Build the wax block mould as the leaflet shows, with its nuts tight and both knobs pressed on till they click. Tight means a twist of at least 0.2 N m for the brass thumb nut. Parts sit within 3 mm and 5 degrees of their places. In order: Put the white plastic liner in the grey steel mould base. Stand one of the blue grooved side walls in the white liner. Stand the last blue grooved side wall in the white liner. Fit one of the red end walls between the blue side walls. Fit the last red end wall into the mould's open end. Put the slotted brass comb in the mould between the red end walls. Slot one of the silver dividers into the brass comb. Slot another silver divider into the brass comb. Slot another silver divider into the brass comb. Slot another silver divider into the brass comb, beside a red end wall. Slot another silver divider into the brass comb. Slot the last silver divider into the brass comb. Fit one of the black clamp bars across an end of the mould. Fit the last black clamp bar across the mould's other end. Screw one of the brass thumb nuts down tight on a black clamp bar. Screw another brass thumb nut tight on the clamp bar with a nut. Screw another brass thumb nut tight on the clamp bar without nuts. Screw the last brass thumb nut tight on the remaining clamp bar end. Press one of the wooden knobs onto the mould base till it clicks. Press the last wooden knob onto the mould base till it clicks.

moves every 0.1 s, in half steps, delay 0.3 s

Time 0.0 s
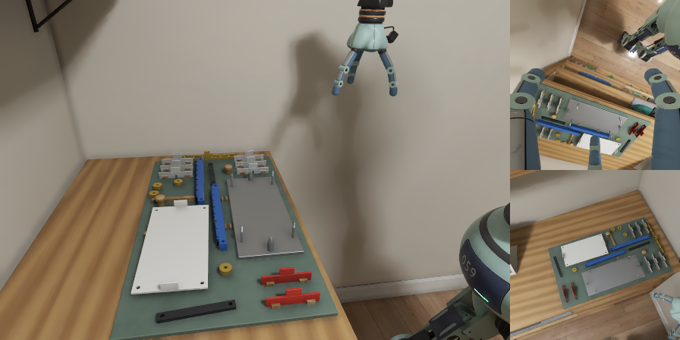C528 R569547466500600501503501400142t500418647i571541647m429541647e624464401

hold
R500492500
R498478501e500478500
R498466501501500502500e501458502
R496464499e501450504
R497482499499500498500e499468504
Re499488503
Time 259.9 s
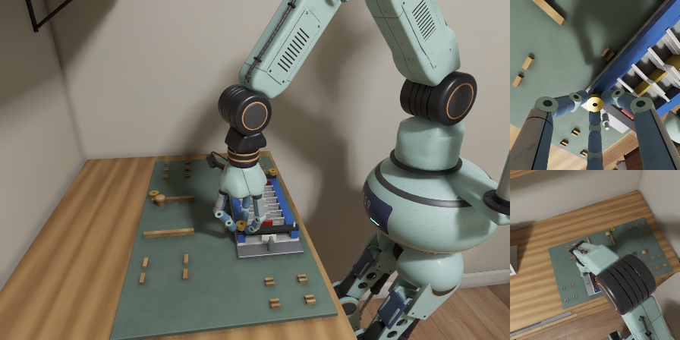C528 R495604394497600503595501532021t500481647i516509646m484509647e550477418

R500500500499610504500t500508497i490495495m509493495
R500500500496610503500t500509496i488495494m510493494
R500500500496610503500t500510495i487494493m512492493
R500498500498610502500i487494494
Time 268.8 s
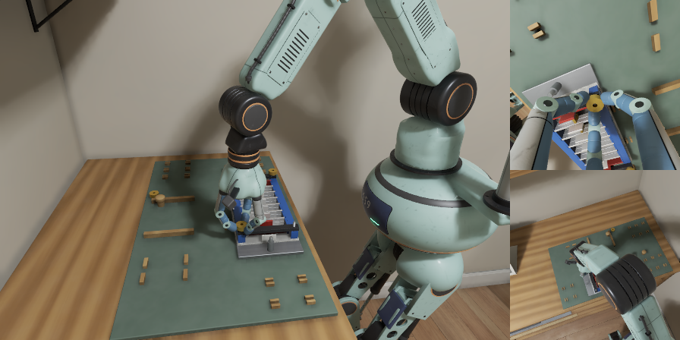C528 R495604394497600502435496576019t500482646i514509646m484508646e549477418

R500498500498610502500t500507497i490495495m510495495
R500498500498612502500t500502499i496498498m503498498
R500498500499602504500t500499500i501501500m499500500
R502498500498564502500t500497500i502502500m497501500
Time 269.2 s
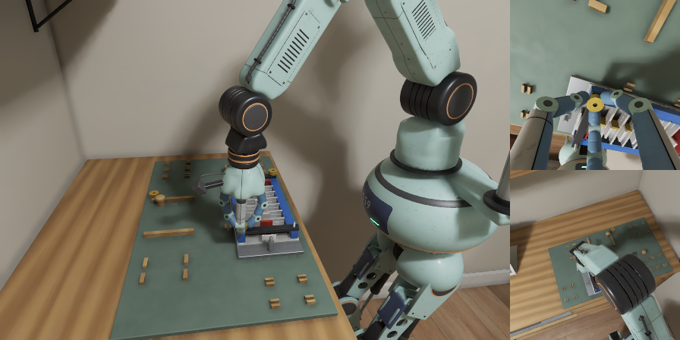C528 R495604394497600503514498599019t500482646i515509647m485508646e549477418

Rt500496500i503502500m497501500
R500500502500504500500
Rt500499500
Ri502501500m499501500
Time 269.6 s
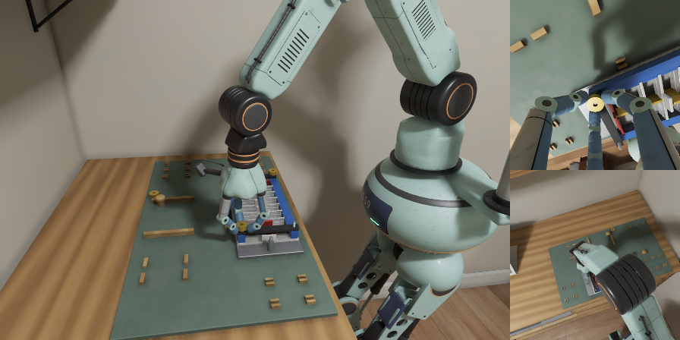C528 R495604394497600503574500567023t500480646i517510647m483509646e549477418

R500500500500492500500
R500500500502452498500t500499500
R500500500502410498500
R500500500502392498500
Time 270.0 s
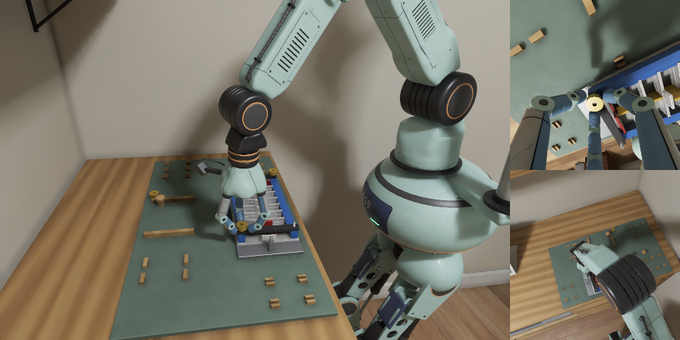C528 R495604394497600503575500566028t500478646i519511647m481511646e549477418

R500500500502392498500
R500500500504390497500
R500500500504390497500
R500500500501388496500
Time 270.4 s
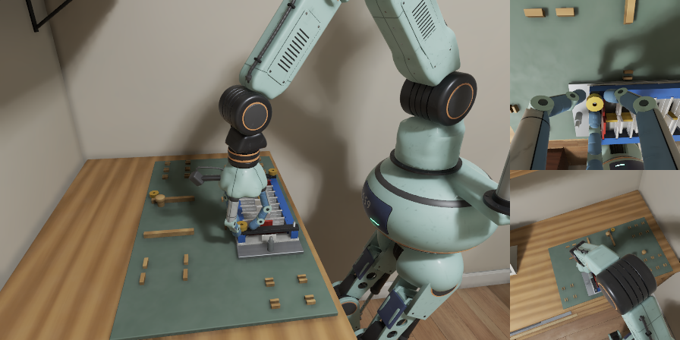C528 R495604394497600503529498596030t500477646i520512647m480511647e549477418

R500500500501390496500
R500500500502388498500
R500500500502388498500
R500500500502390498500
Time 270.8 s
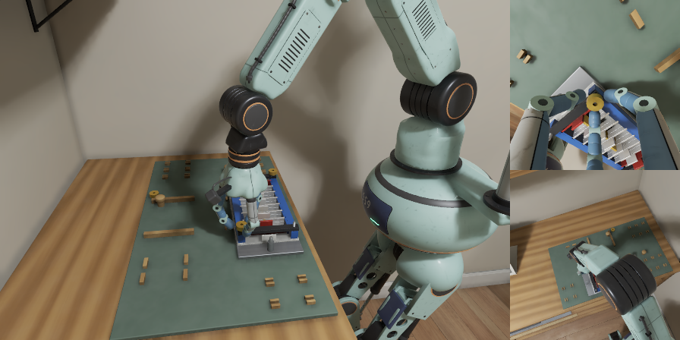C528 R495604394497600503448496586030t500477646i520512647m480511647e549477418

R500500500503390495500
R500500500503390495500
R500500500502388498500
R500500500502390498500
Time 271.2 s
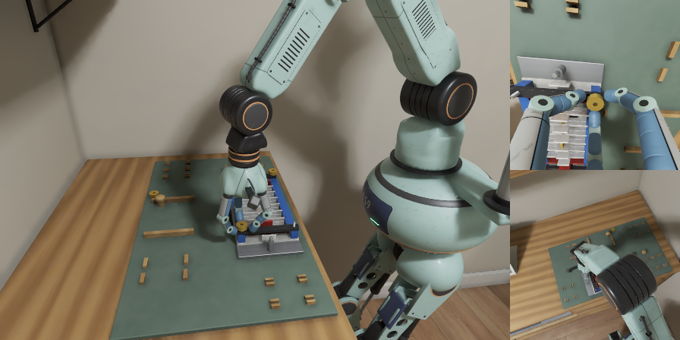C528 R495604394497600502400497508030t500477646i520512647m480511647e549477418

R500500500502392498500
R500500498504388497500
R500500500504388497500
R500500500503390495500
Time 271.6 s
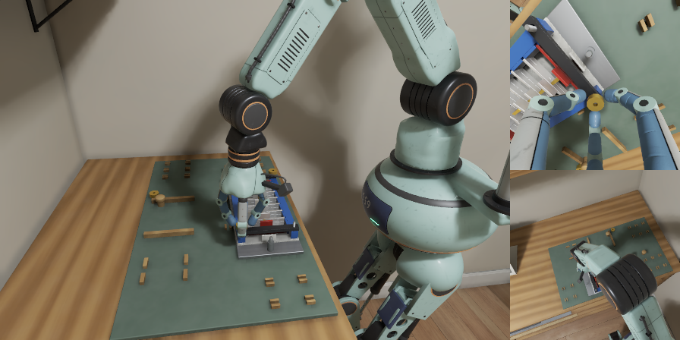C528 R495604394497600502421499439030t500477646i520512647m480511647e549477418

R500500500501390496500
R500500500502390498500
R500500500502390498500
R500500500504390497500
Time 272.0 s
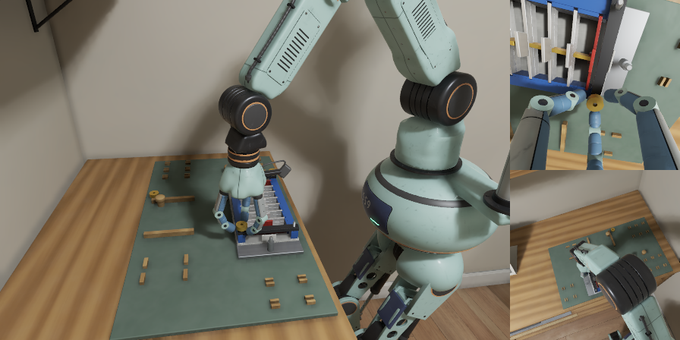C528 R495604394498600503504503400030t500477646i520512647m480511647e549477418

R500500500504390497500
R500500500502388498500
R500500500502390498500t500504500i495497500m504498500
R500500500502390498500
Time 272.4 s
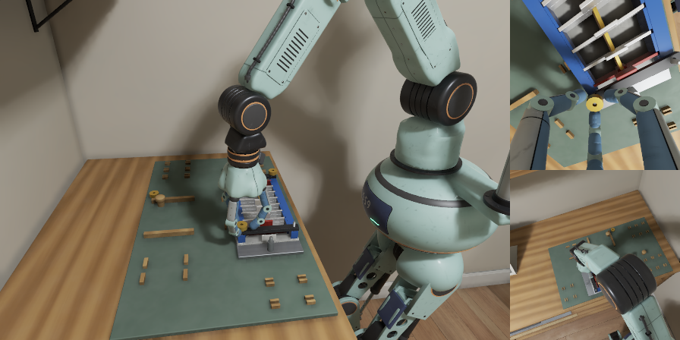C528 R495604394498600503577504437030t500477646i520512647m480511647e549477418

R500500500502398498500t500504500m504498500
R500500500502438498500t500504500i495497499m504498500
R500500500502478500500t500504500i499499499m501500499
R500500500500496500500t500502499i496497498m504498498
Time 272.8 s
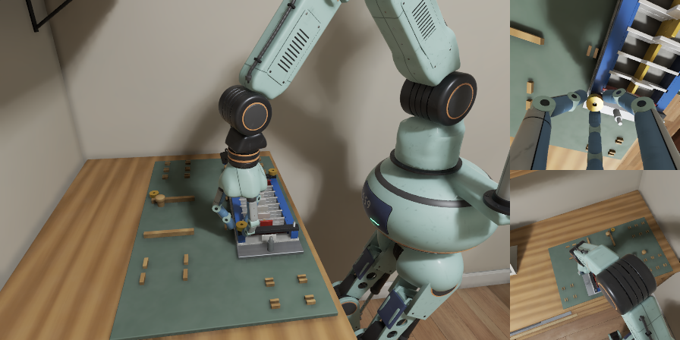C528 R495604394497600503600503505023t500480646i517510647m483510647e549477418

Rt500505497i491494495m509495495
Rt500509495i486491492m514493493
R500500500500508500500t500510495i486490492m515493493
R500500500500548500500m514493493
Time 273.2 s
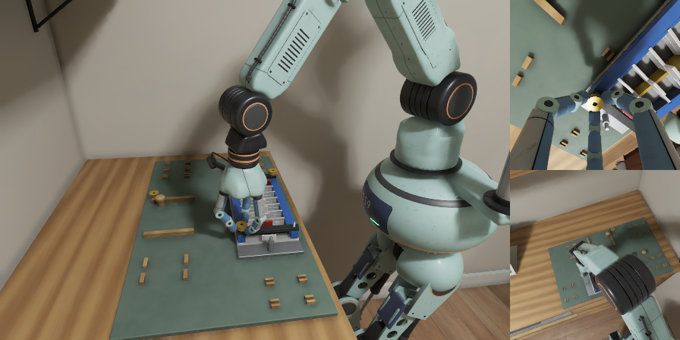C528 R495604394497600503594502533021t500482647i515510647m483509647e549477418

R500500500498588502500i487491493
R498500500499606504500
R498498500498610502500
R500498500498610502500
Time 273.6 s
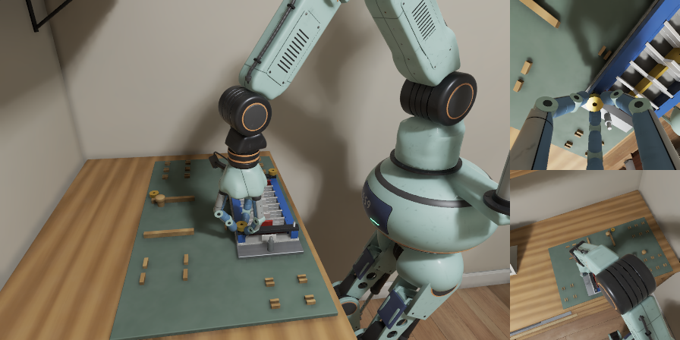C528 R495604394498600503598502518018t500482646i514509646m485509646e549477418

R500500502499610504500
R500500502497612505500m512491494
R500498502496612503500
R500498502498612502500
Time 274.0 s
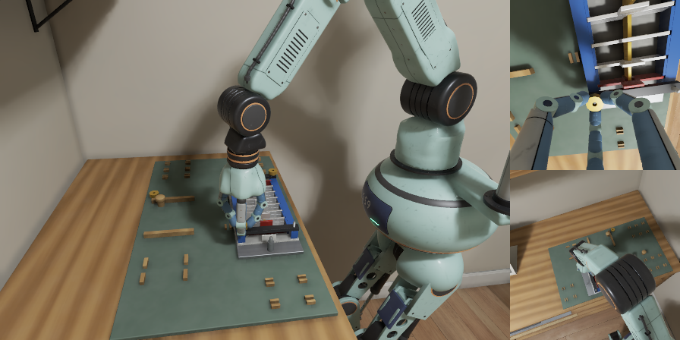C528 R495604394498600503580503440018t500482646i515509646m485509646e549477418

R500500500498610502500
R500500502498610502500
R500498502498610502500
R500500502498610502500
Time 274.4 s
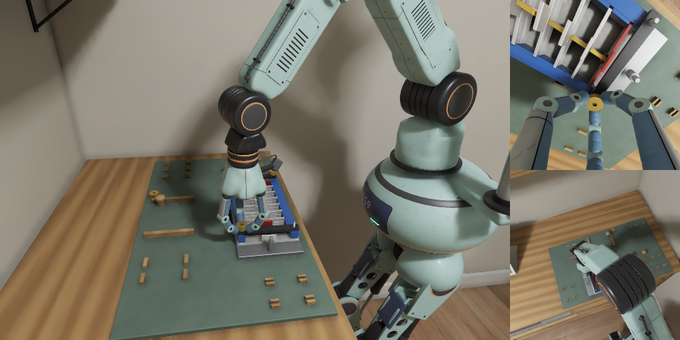C528 R495604394498600502507503400018t500482646i514509646m485509647e549477418

R502500502499610504500
R502498502499612504500
R502498500496610503500
R502500500496610503500
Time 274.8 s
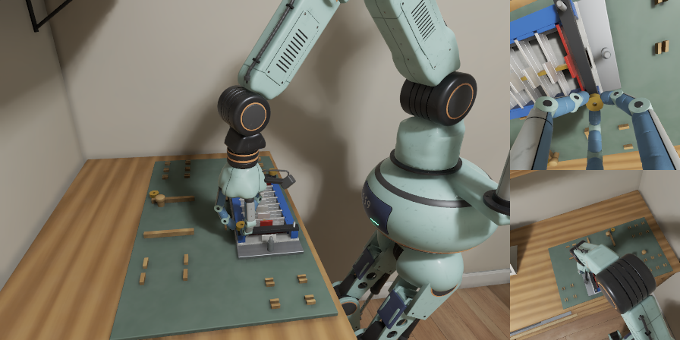C528 R495604394498600502431500428018t500482646i514509646m485508647e549477418

R502500500498612502500
R502498500498610502500
R502498500498612502500i486492493m513491492
R502498500499610504500
